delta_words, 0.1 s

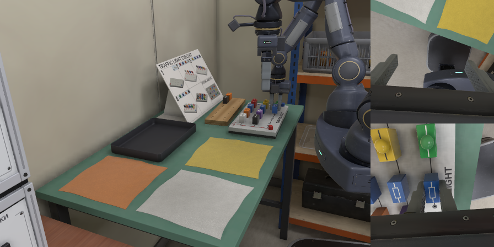R 377 490 1393, 0 100 0, 91 0 -41, 21. L 206 228 878, 0 100 0, 20 0 98, 110. Base. Camera 550, -2 37 93, 100 4 0

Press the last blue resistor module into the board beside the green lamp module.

R left 1 down 6 tipaway 0 close 21 L right 0 tipaway 0
